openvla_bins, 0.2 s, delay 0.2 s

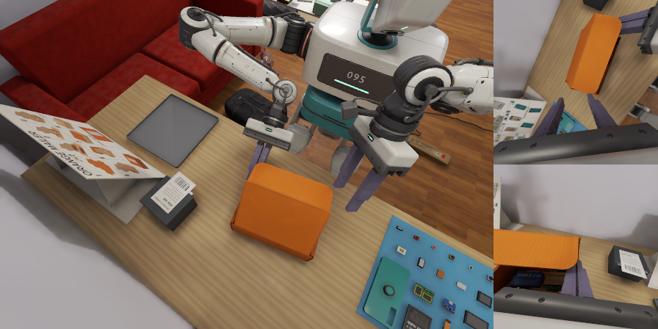R 10 51 650, -35 93 7, -90 -36 23, 2. L 222 66 523, -16 75 65, -10 -66 74, 58. Base. Camera 735, 0 -48 -88

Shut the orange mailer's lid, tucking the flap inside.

128 128 128 128 128 128 2 103 131 146 146 157 145 107 128 128 128
